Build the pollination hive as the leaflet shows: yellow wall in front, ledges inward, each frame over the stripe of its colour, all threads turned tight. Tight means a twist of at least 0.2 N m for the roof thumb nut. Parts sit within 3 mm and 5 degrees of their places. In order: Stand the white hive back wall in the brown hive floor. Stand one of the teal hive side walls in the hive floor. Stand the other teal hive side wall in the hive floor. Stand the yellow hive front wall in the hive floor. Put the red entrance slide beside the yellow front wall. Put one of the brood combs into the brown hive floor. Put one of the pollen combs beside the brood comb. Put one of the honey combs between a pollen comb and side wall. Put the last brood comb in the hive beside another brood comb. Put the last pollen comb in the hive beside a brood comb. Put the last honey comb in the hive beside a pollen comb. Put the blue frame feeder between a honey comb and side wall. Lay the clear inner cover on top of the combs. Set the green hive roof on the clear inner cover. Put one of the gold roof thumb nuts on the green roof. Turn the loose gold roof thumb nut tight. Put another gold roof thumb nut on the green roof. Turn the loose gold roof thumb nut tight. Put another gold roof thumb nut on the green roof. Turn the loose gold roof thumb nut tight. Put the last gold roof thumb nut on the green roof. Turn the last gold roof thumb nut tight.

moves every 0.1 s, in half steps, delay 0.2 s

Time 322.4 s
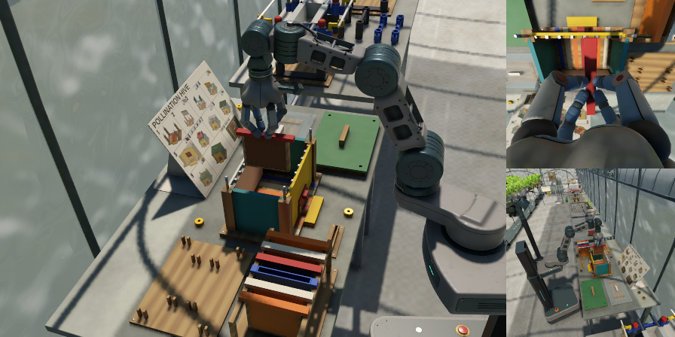C539 R498693529500600500410500456019t500481657i519500658m500519658r481500657e566640509

R500578500
R500582500
R500580500
R500572500
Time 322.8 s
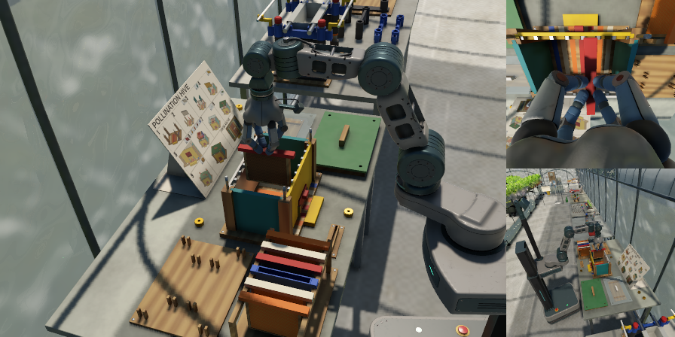C539 R498709529500600500410500456019t500481657i519500658m500519658r481500657e567640509

R500554500
R502536499t500528481i459500468r540500468
R502524499t500522486i467500476m500466476r533500477
R500518500t500507495i486500491m500486491r513500492
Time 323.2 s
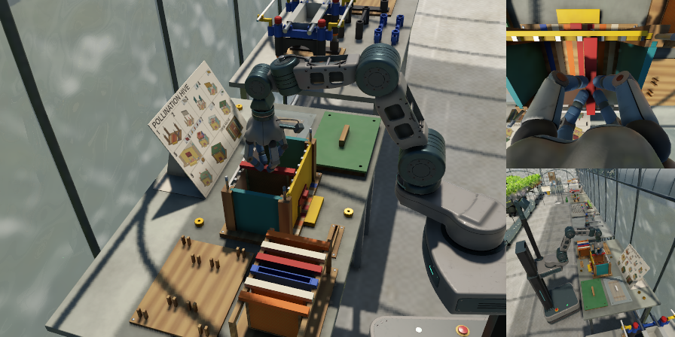C539 R498721529500600500410500456019t500481657i519500658m500519658r481500657e566641510

R500510500t500496500i503500499m500503499r496500499
Rt500493501i506500500m500506500r493500500
R500500500t500492502i507500501m500507501r492500501
Rt500495501
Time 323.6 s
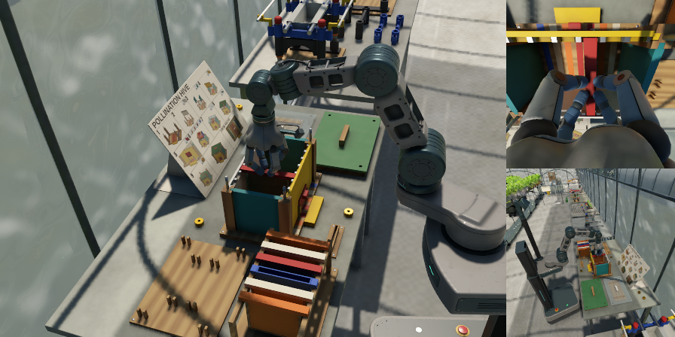C539 R498724529500600500410500456023t500478657i521500656m500521657r479500656e565641510

R500498500t500495500i506500500m500506500r494500500
R500484500t500497500i504500500m500504500r497500500
R499468498t500498500r498500500
R500450483m500501500
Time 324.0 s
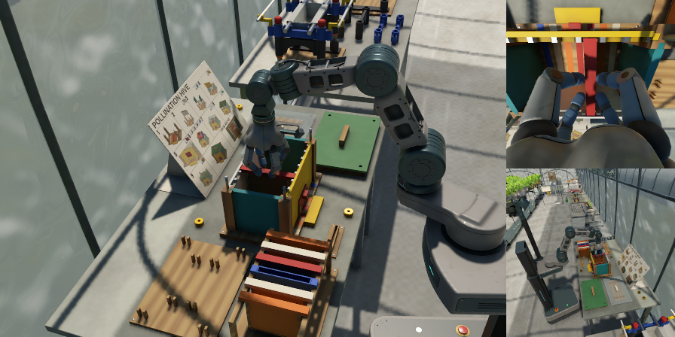C539 R498723529500600500410500456038t500471658i528500657m500528657r472500657e565641510

R498440462
R494444433
R493460410
R493476397
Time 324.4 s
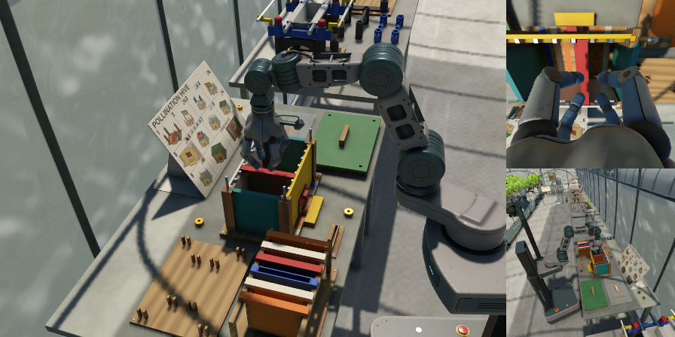C539 R497711522500600500410500457039t500471658i529500657m500529657r471500657e567639506

R496486394500498500500
R498496395
R500504394
R502514393
